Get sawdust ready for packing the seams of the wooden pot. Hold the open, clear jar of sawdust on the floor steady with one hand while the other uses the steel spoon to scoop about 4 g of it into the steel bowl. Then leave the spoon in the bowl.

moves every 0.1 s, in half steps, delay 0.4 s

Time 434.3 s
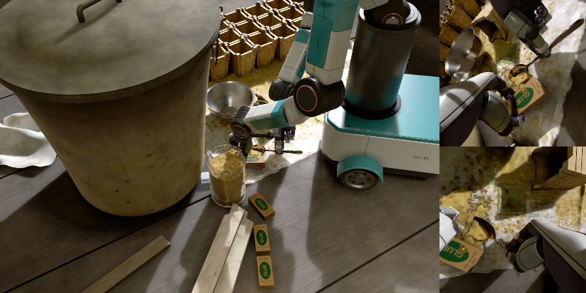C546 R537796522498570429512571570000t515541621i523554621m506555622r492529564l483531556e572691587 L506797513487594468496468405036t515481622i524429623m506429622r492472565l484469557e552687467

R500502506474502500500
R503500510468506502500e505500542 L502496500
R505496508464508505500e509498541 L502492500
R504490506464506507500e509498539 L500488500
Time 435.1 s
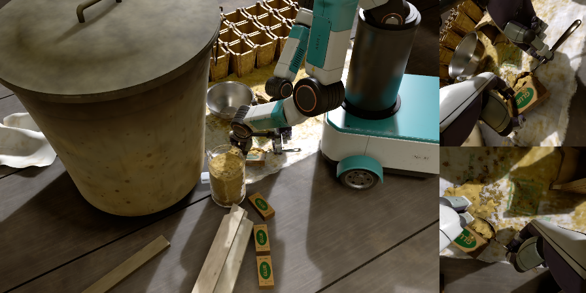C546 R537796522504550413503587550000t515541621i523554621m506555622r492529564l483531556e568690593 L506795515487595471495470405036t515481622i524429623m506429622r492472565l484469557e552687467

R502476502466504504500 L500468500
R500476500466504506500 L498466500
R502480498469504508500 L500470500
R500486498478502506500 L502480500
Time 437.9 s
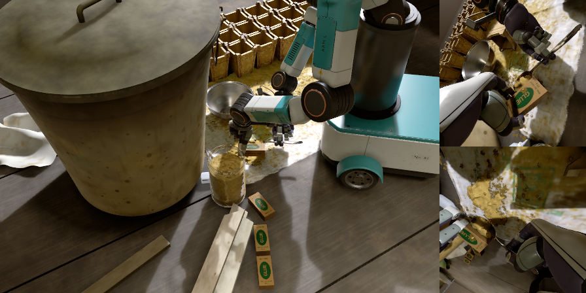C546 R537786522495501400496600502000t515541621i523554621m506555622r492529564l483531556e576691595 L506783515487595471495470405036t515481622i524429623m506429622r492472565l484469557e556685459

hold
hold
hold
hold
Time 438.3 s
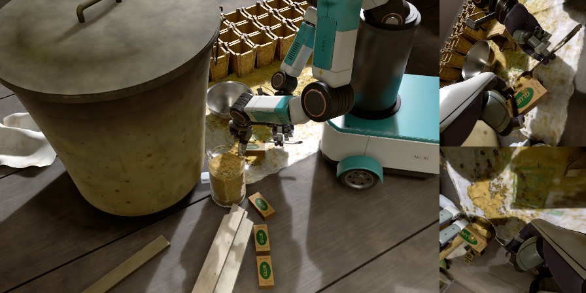C546 R537786522495501400496600502000t515541621i523554621m506555622r492529564l483531556e576691595 L506783515487595471495470405036t515481622i524429623m506429622r492472565l484469557e556685459

hold
hold
hold
hold
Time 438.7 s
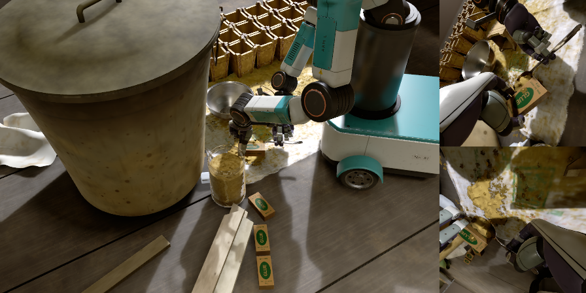C546 R537786522495501400496600502000t515541621i523554621m506555622r492529564l483531556e576691595 L506783515487595471495470405036t515481622i524429623m506429622r492472565l484469557e556685459

hold
hold
hold
hold
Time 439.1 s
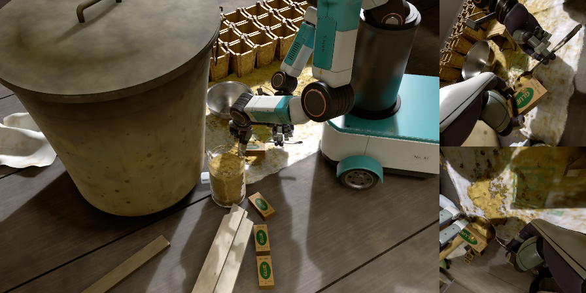C546 R537786522495501400496600502000t515541621i523554621m506555622r492529564l483531556e576691595 L506783515487595471495470405036t515481622i524429623m506429622r492472565l484469557e556685459

hold
hold
hold
hold
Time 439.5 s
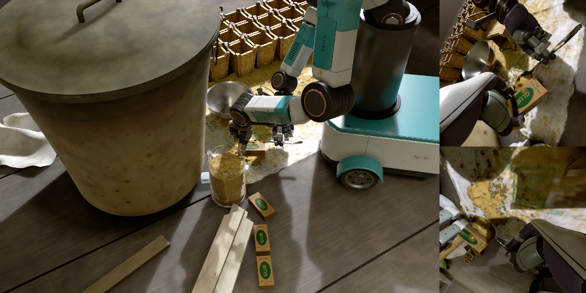C546 R537786522495501400496600502000t515541621i523554621m506555622r492529564l483531556e576691595 L506783515487595471495470405036t515481622i524429623m506429622r492472565l484469557e556685459

hold
hold
hold
hold
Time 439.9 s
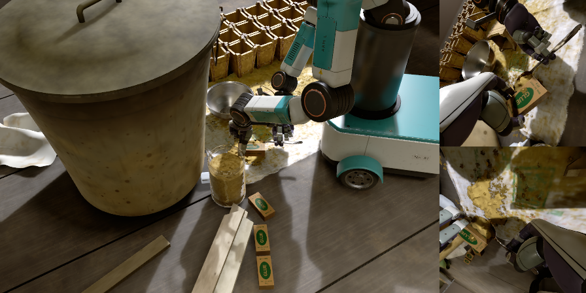C546 R537786522495501400496600502000t515541621i523554621m506555622r492529564l483531556e576691595 L506783515487595471495470405036t515481622i524429623m506429622r492472565l484469557e556685459

hold
hold
hold
hold
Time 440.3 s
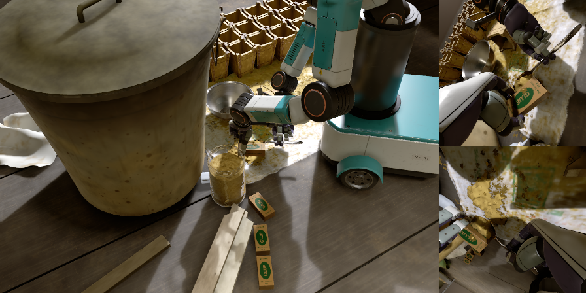C546 R537786522495501400496600502000t515541621i523554621m506555622r492529564l483531556e576691595 L506783515487595471495470405036t515481622i524429623m506429622r492472565l484469557e556685459

hold
hold
hold
hold
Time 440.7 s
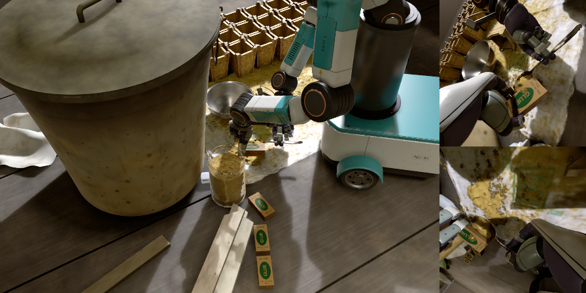C546 R537786522495501400496600502000t515541621i523554621m506555622r492529564l483531556e576691595 L506783515487595471495470405036t515481622i524429623m506429622r492472565l484469557e556685459

hold
Rt500509497i499494498
hold
hold
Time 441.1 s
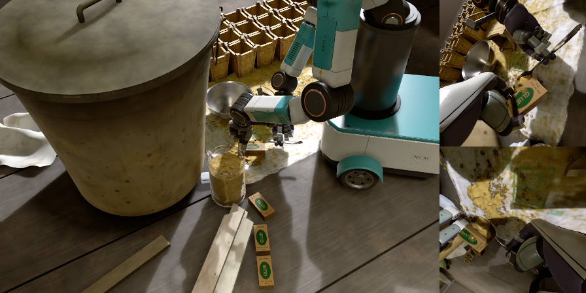C546 R537786522495501400496600502000t515541621i523554621m506555622r492529564l483531556e576691595 L506783515487595471495470405036t515481622i524429623m506429622r492472565l484469557e556685459

hold
hold
hold
hold
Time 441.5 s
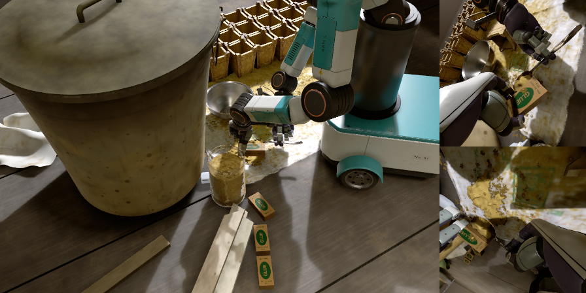C546 R537786522495501400496600502000t515541621i524554621m506555622r492529564l483531556e576691595 L506783515487595471495470405036t515481622i524429623m506429622r492472565l484469557e556685459

hold
hold
hold
R501480510504506502500 L499504488494496500500
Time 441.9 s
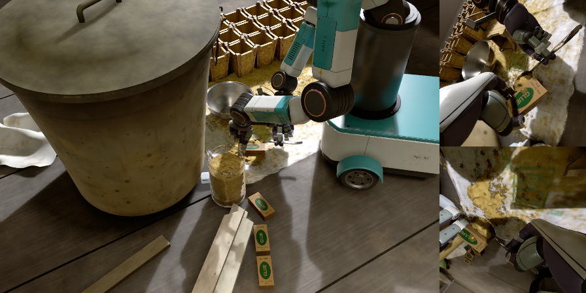C546 R537786522495501400496600502000t515541621i524554621m506555622r492529564l483531556e576691595 L506783515487595471495470405036t515481622i524429623m506429622r492472565l484469557e556685459

R501460520506514502500 L502506476488494501500
R502446522508518501500 L524506464492494501500
R497440512508518503500e512478585 L545506453500496500500
R492440495504514504500e490482563 L558502448508498499500
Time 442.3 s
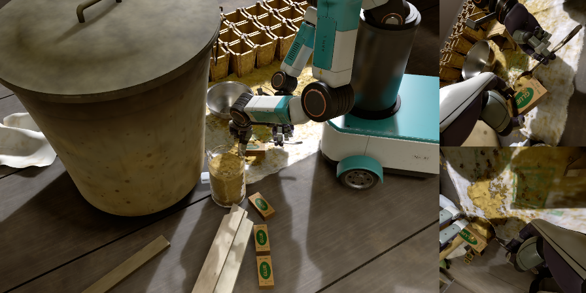C546 R537785522494502400496600502000t515541621i524554621m506555622r492529564l483531556e576691595 L506784514487595471496470405036t515481622i524429623m506429622r492472565l484469557e556685459

R486446475500510500500e496492526 L566498447514500501500
R479454461e512502493 L558496438516500501500
R475460456498504500500e520508475 L545494425514500499500
R473464452e518510465 L532492414512498499500
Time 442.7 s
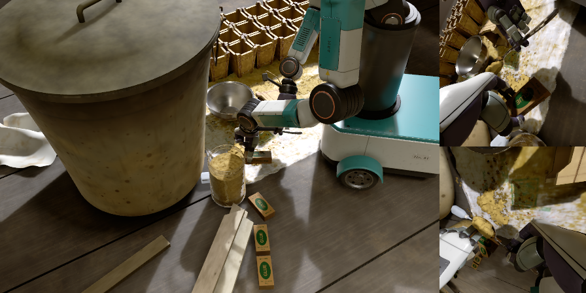C546 R536774526482508402494599509000t515541621i524554621m506555622r492529564l483531556e582687613 L513785505488594467499467406036t515481622i524429623m506429622r492472565l484469557e560683456

R473464452e511510463 L526494410510496499500
R474464450500500498500e505508462 L522494408510496501500e482448443
R476466450 L523492406508498499500e501458458
R476464448498500498500 L520492414508496499500e522470474
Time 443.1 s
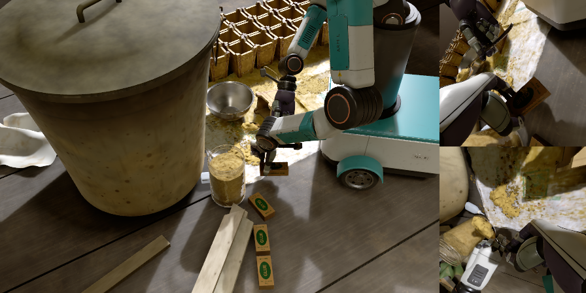C546 R531764517478507403494599508000t515541621i524554621m506555622r492529564l483531556e584687613 L524784491488597477500477403036t515481622i524429623m506429622r492472565l484469557e566674441

R476466446498500494500 L517494429508496501500
R478466441497500488500 L512496447506498502500
R478468439499500484500 L510498465
R479472435498498478500 L503498482502500500500
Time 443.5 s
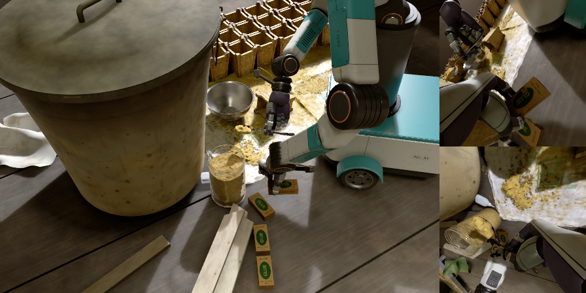C546 R525757506478507403496600508000t515541621i524554621m506555622r492529564l483531556e585689605 L529783471489598483502484401036t515481622i524429623m506429622r492472565l484469557e564663429

R483474431496498472500e458504445
R481474431496500468500e454500445
R483476433496500466500t501509496m500497499e454496441 L500498500
R482480451492502467500e451494459
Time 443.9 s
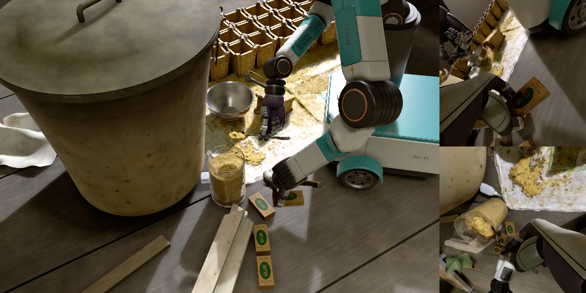C546 R521750493479508403506600507000t515541621i524554621m506555622r492529564l483531556e583691594 L532782460488598487504487401036t515481622i524429623m506429622r492472565l484469557e569661427

R482488473490504467500e451494484
R483492491488506467500e456494499
R484494499486510469500e462494507
R484496505486510469500e469494508
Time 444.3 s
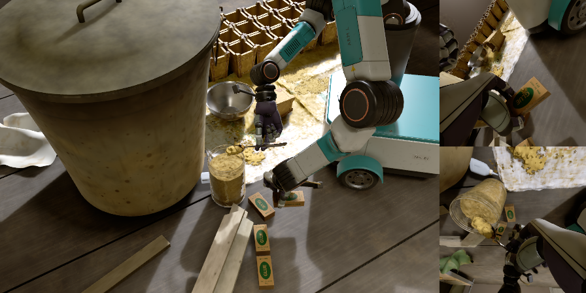C546 R517744478481508402530595502000t515541621i524554621m506555622r492529564l483531556e574691582 L532782460489599488504488401036t515481622i524429623m506429622r492472565l484469557e570661427

R484496507486510469500e470494506
R484494505486510469500e472494504
R484496503486510469500e474494502
R484496503486510469500t502509497m499496498e476494498
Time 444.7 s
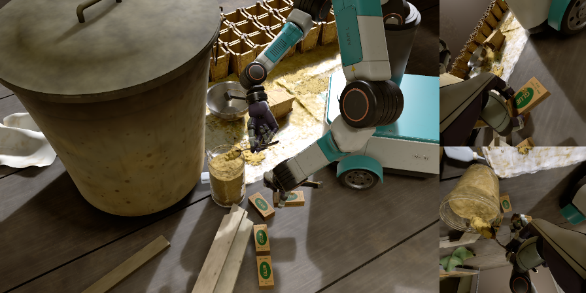C546 R513743476476504403553585491000t515541621i524554621m506555623r492529564l483531556e564689580 L532782460489599488504488401036t515481622i524429623m506429622r492472565l484469557e570661427

R484494503486510469500e476494498 L500500500
R484494503486510469500e478494496
R484494503486510469500e479494491
R484494503484510469500e481492489
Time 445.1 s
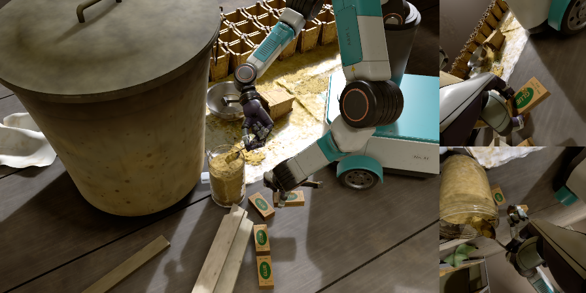C546 R509742477469500405570568478000t515541621i524554621m506555623r492529564l483531556e558688581 L532782460489599488504488401036t515481622i524429623m506429622r492472565l484469557e570661427

R484494503484510469500e479492489
R484496503488510471500e481492491
R486496501488508475500e483492491
R490496501491506481500e485494491
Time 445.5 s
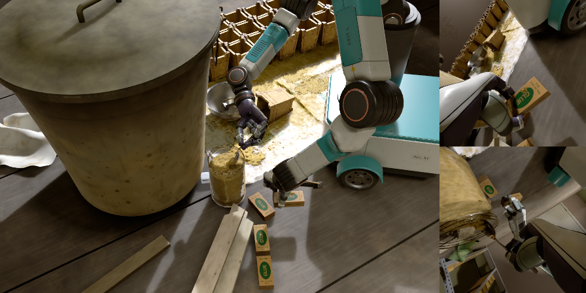C546 R505741478462498408582546465000t515541621i524554621m506555622r492529564l483531556e553686580 L532782460489599488504488401036t515481622i524429623m506429622r492472565l484469557e570661427

R494498502495504486500e492496497
R498496502498502494500
hold
R504494502500496506500
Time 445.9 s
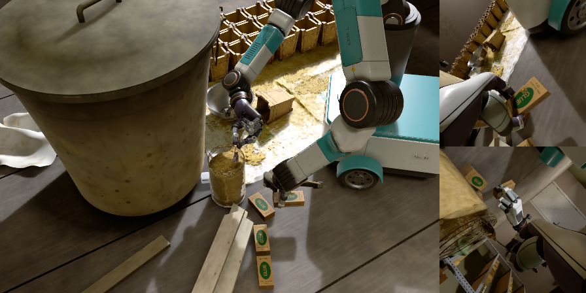C546 R501740479455498411586524456000t515541621i524554621m506555622r492529564l483531556e549685578 L532782460489599488504488401036t515481622i524429623m506429622r492472565l484469557e570661427

R508488501503492512500
R512482503507488520500
R516476505508486526500
R519472507508484528500
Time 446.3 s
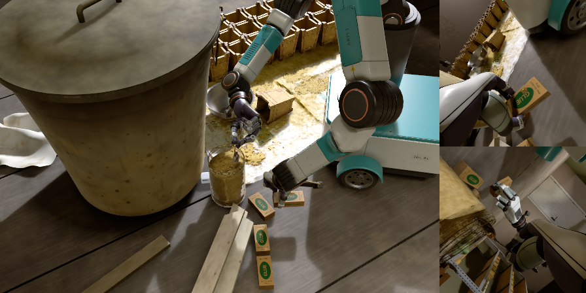C546 R501740479454498411587520455000t515541621i524554621m506555622r492529564l483531556e548684577 L532782460489599488504488401036t515481622i524429623m506429622r492472565l484469557e570661427

R521472507508482530500 L500498500
R521478515512482529500
R524488526514482529500t501509496
R527500538516482527500
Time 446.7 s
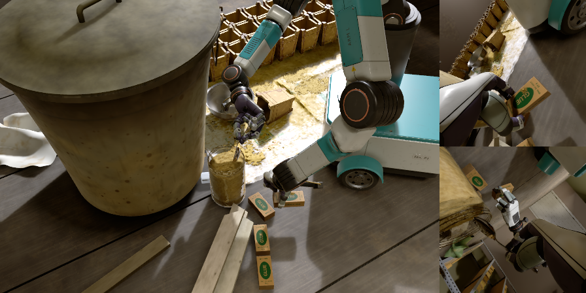C546 R505735480463496407586536464000t515541621i524554621m506555622r492529564l483531556e548685583 L532782460489599488504488401036t515481622i524429623m506429622r492472565l484469557e570661427

R529508548518482525500
R530510554520482525500 L497502514498500500500
R530512554520482527500 L492504533
R528518554522484525500 L486504553496502500500
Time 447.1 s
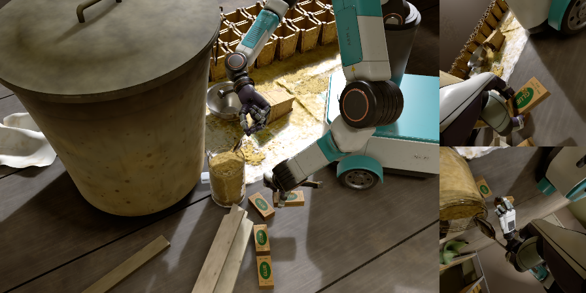C546 R510732484477499403580557480000t515541621i524554621m506555622r492529564l483531556e545684594 L532782460489599488504488401036t515481622i524429623m506429622r492472565l484469557e570661427

R528524554524486524500 L481506572494504498500
R526534552526488522500 L476506582494504498500
R524544550527492520500 L474506586494502500500
R522550551529494520500 L468508586492504501500
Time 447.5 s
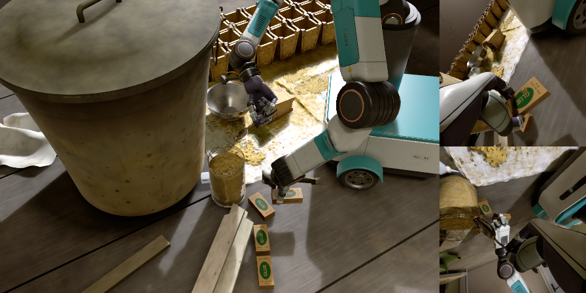C546 R517735496489510401568573500000t515541621i524554621m506555622r492529564l483531556e543681606 L531783465489598486504487401036t515481622i524429623m506429622r492472565l484469557e568661428

R522554551531494520500e527508510 L460510583490504501500
R521556549531494520500e548522503 L451510576488506501500
R521558549531496520500e560526496 L445512570486508501500
R519564547531498518500e565528485 L432514561484508501500
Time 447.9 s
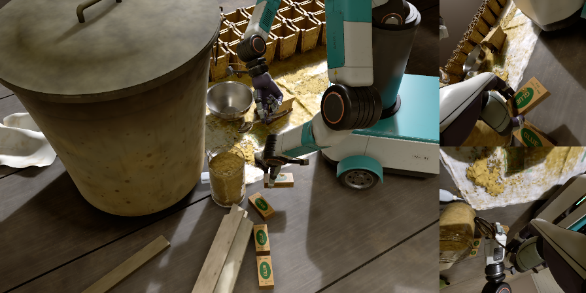C546 R523744507493529405554581521000t515541621i524554621m506555622r492529564l483531556e543678615 L525784483488598482501482402036t515481622i524429623m506429622r492472565l484469557e562667432

R517570543533498518500e570530473 L426514552484508501500
R515580537533496514500e567532455 L429512539484508501500
R510588531533498512500e560530439 L434510529484508501500
R506588524531498510500e549524430 L449508520488506501500
